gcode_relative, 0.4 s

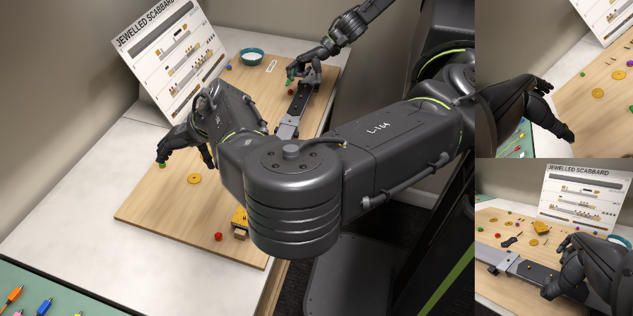R 374 -218 103, 0 57 -82, 100 0 0, 31, tips 13 9 91, 13 70 92, 5 36 62, -8 34 55, -18 33 50. L 501 237 184, 0 0 -100, -100 0 0, 81, tips 13 10 103, 18 -89 104, 3 -90 105, -11 -90 102, -24 -88 86. Base. Camera 190 703 744, 28 -64 -71, -93 -37 -3

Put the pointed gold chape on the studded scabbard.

T1 G91 G1 X-0.1 Y0.0 Z0.3 A0.0 B0.0 C0.0 S36.5
T1 M100 (thumb) 1.1 -3.8 7.1
T1 M100 (index) 1.1 5.9 8.0
T1 M100 (middle) -1.0 2.0 12.9
